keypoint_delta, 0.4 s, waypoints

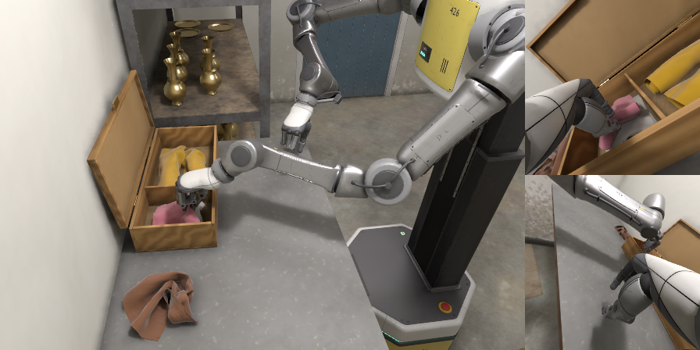R 103 660 965, -3 100 -7, -57 -7 -82, 21, tips 14 25 134, 16 77 135, 7 47 80, -11 43 72. L -201 680 738, -26 96 -3, 96 26 9, 0, tips 17 -42 135, 17 -58 136, 7 -48 68, -11 -47 60. Base. Camera 742, 0 61 79, 100 0 0

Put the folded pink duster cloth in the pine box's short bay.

R500500500503501504497500497t500500500i500500500m500500500r500500500 L493513499512502501511504501t503475489i505527488m500501501r500501500 B500500500
